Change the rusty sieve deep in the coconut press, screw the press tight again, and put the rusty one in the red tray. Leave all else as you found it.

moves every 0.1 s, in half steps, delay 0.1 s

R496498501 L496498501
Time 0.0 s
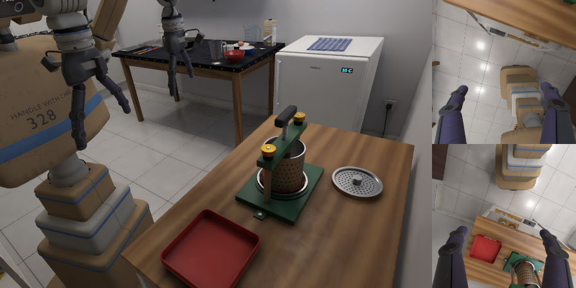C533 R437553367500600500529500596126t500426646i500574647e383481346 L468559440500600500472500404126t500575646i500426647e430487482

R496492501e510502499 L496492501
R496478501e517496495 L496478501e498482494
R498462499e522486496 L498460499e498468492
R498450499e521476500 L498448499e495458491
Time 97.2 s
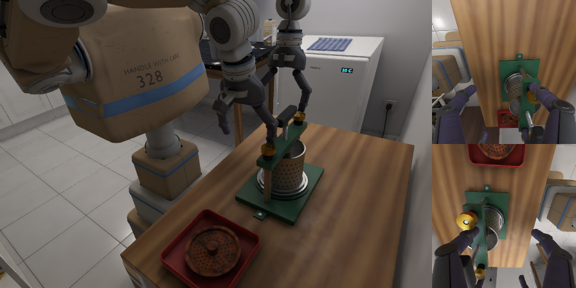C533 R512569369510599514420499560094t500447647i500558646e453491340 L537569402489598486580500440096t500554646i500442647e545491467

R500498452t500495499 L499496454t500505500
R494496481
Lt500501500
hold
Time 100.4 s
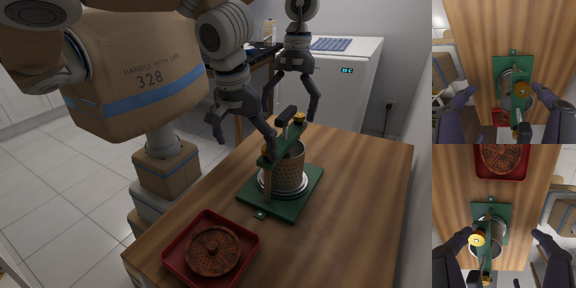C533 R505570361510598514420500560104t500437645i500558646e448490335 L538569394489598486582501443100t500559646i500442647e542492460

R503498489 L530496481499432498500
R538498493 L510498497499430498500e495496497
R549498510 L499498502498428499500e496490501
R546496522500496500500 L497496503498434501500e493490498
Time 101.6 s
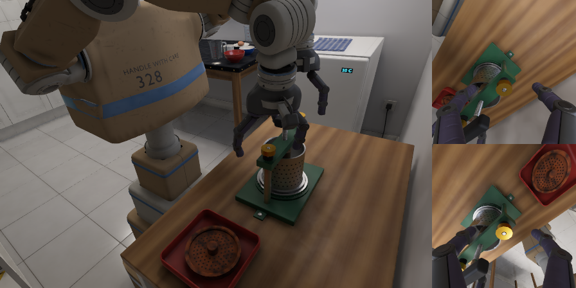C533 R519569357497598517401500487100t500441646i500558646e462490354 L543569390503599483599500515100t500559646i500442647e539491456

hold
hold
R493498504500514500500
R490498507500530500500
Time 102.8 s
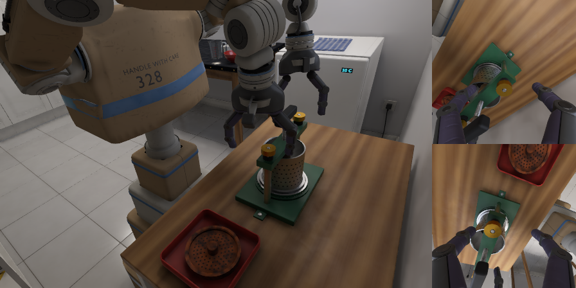C533 R515569360507598516407500537100t500441646i500558646e455490343 L543569390503599483599500515100t500559646i500442647e539491457

R488498508500536500500e490500488
R484498509500532500500
R462498505500520500500
R440498503
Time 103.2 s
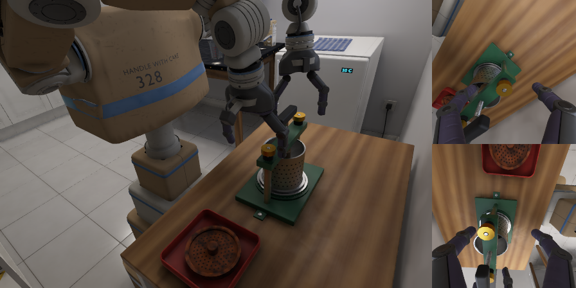C533 R512569361511598514419500559100t500441646i500558646e452490339 L543569390503599483599500515100t500559646i500442647e539491456

R439498518
R454498541501500502500t500505501
R489498555t500507501
R527496555t500508501
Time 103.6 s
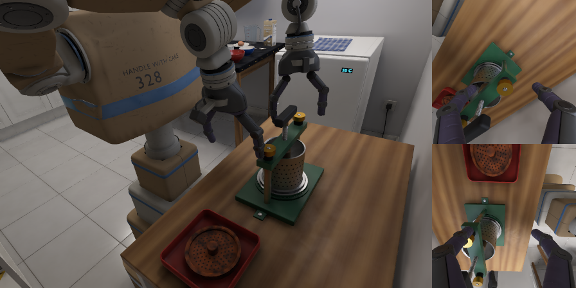C533 R501569365511599513421501562103t500438645i500558646e445490333 L543569390503599483599500515100t500559646i500442647e539491457

R550498529t500504501
R551500497t500500501
R534500481t500496500
R515500475t500491499
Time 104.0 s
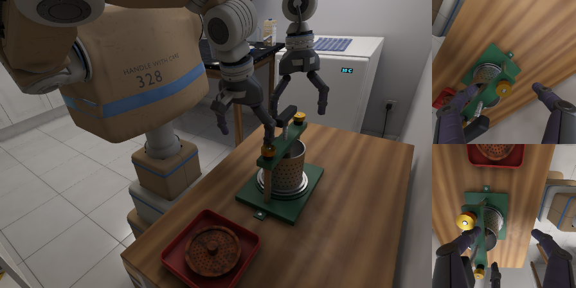C533 R511569370510599514420500560090t500451647i500558646e452490340 L544569391502599483599500515100t500559646i500442647e539491456

R507500460t500489498
R509498445500498500500t500487498
R523500437498476501500t500486498
R538496453500446500500t500496499
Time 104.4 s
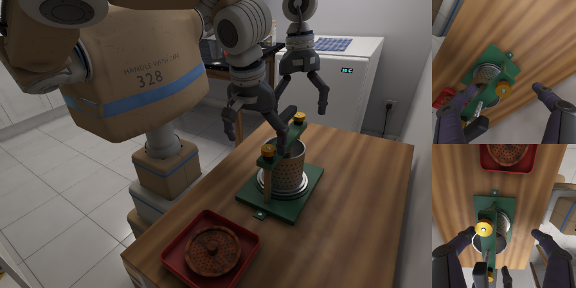C533 R514569362509599515417499556101t500440646i500558646e453491340 L544569391503599483599500515100t500559646i500442647e539491456

R529492479499432498500t500502500
R511492497499430498500
R501496502499430498500t500503501
R498498501499434498500
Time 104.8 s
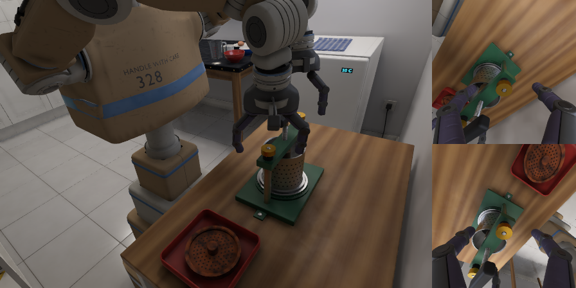C533 R519569357501598518400499510101t500440645i500558646e460491350 L543569391503599483599500515100t500559646i500442647e539491456

R496498501499458498500
R496498501
R496498501500498500500
hold
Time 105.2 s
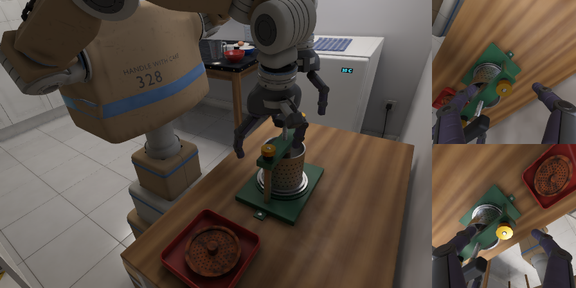C533 R519569357497598517401500484100t500441646i500558646e462490355 L543569390503599483599500515100t500559646i500442647e539491456

hold
R496500501t500505500i500494500 L498500501t500493501i500506500
Rt500511500i500487500 L498502501t500487501i500512500
R496500501 Lt500488500i500512500
Rt500508500i500488500 L497498503i500512500
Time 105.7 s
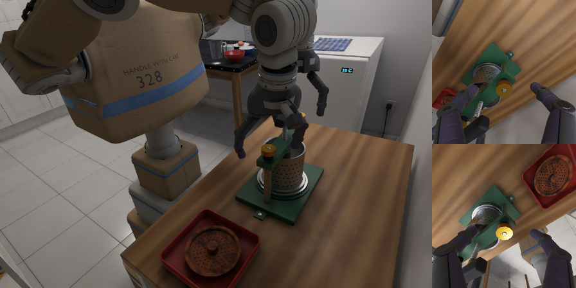C533 R519569357497598517401500484090t500446646i500553646e462490355 L544569390503599483599500515090t500553646i500447647e539492456

Rt500505500i500488500 Lt500497500i500512500
Rt500504500i500488500 Lt500497500i500512500
Rt500506500i500488500 Lt500495500i500512500
Rt500507500i500488500 Lt500492500i500512500
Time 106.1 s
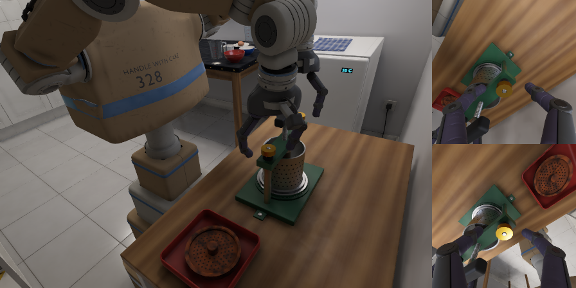C533 R519569357497598517401500484067t500455646i500538646e462490355 L543569391503599483599500515067t500545646i500461647e539492456

Rt500511500i500488500 Lt500489500i500512500
Rt500512500i500488500 Lt500488500i500512500
Rt500512500i500488500 Lt500488500i500512500
Rt500512500i500490500 Lt500488500i500511500
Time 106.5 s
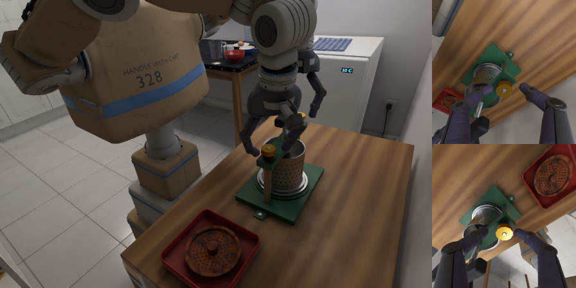C533 R519569357497598517401500484042t500466646i500524647e462490355 L543569390503599483599500515042t500534646i500475647e539492456

Rt500513500i500501500 Lt500488500i500502500
Rt500512500i500501499 Lt500488500i500500499
Rt500507497i500484494 Lt500491496i500518492
Rt500519490i500461480 Lt500478489i500541478
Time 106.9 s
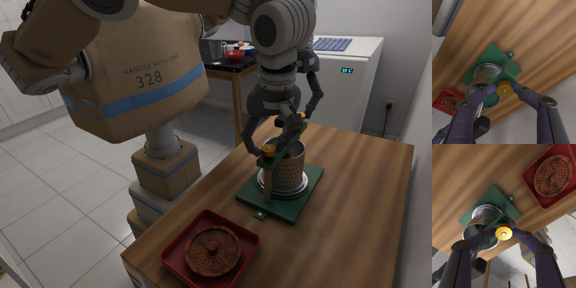C533 R519569357497598517401500484027t500479647i500522647e462490355 L543569390503599483599500515026t500522647i500479647e539492456

Rt500531480i500446462 Lt500467479i500555459
Rt500534479i500446459 Lt500465479
R499496502500508500500t500536478i500447460 L500496500498506501500t500464478i500552460
R499496502500514500500 L500496500498512501500
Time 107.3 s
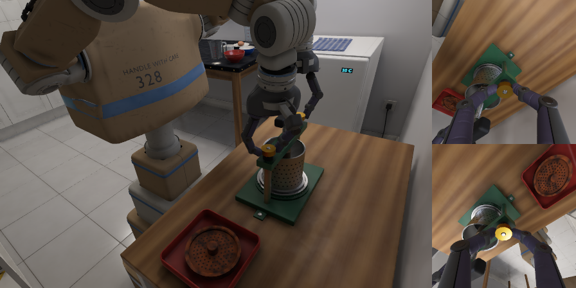C533 R519569357497598517401500484022t500480645i500518646e462491355 L543569391503599483599500515021t500521645i500483646e539492456

R499496502500512500500t500535479 L499496498499512498500t500465479
R498496501499508498500 L499496498499508498500
R498496499499506498500 L499496498500506500500
R498496499499506498500 L499496498500504500500
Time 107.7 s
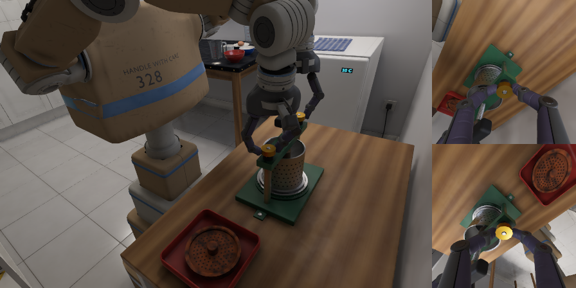C533 R519570357498598517400500492021t500481645i500519646e462491354 L543569391501599483600500508021t500520645i500482646e539492457

R498496499499506498500 L498496499499506498500
R498496499500508500500 L498496499499506498500
R497496497500512500500 L499496498500510500500
R497496497499516498500 L499496498500518500500
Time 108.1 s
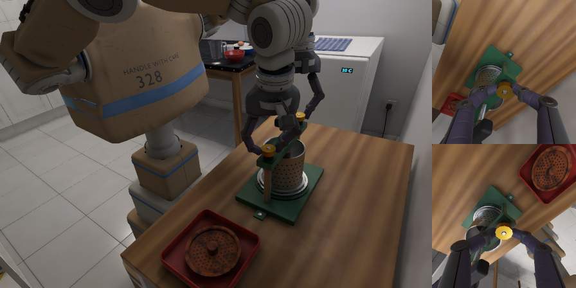C533 R519570358499598518400499496021t500481645i500518646e461491353 L543569391500599483600500504021t500520645i500482646e539492457

R497496497499522498500 L499496498498522499500
R497496497500526500500 L498496499498524499500
R497496497500524500500 L498496499499520498500
R496496495499518498500 L498496499500516500500
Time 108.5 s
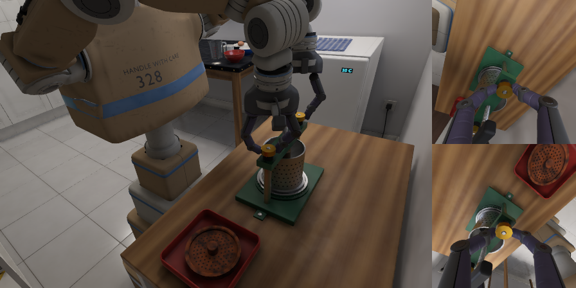C533 R519570358501598518400499510021t500481645i500518646e460491351 L543569391498598483599500490021t500520645i500482646e540491457

R496498499500500500500 L496498499500500500500
hold
hold
hold
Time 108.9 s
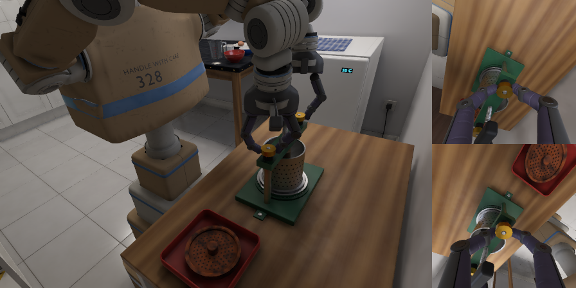C533 R519570358501598518401499513020t500481645i500518646e460491350 L543570391497598483599501486021t500520645i500483646e539491457

hold
L496496499500506500500
L496496499500512500500
L496498499499516498500
L496498499499518498500
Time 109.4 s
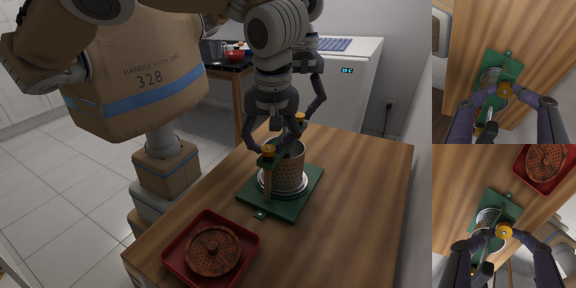C533 R519570358501598518401499513020t500481645i500518646e460491350 L544570391496599483598501482021t500520645i500483646e539491457

L496496499500518500500
L496496499500518500500
L496498499500522500500
L496498499500526500500
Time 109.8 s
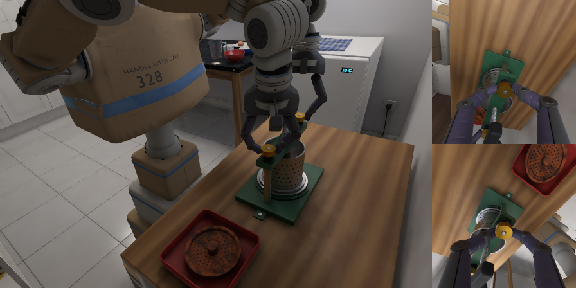C533 R519570358501598518401499513020t500481645i500518646e460491350 L544570391494599484595500470021t500520645i500483646e539491457

L496496499500532500500
L496496499500536500500
L496496499498538501500
L496496499498540499500
